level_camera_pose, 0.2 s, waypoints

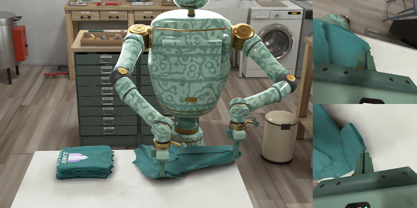R 28 964 1593, 0 100 5, 2 5 -100, 3. L 347 936 1709, 1 100 1, 6 1 -100, 3. Base. Camera 1803, 0 38 92, 100 -1 0
R507741648500600505502505400003 L587734677501600501506501400003 B500500500

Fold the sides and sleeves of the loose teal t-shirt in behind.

R507740649500600507502507400001 L587735676500600504505504400001
